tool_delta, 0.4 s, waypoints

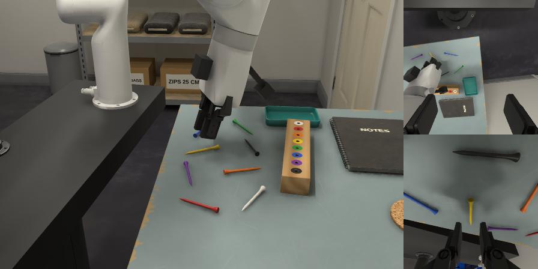R 10 344 718, -28 95 -10, 32 0 -95, 26. L 6 81 896, 0 100 0, 22 0 98, 89. Camera 405, 0 46 89, 100 0 0

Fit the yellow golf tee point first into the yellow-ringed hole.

R511501532500500500500
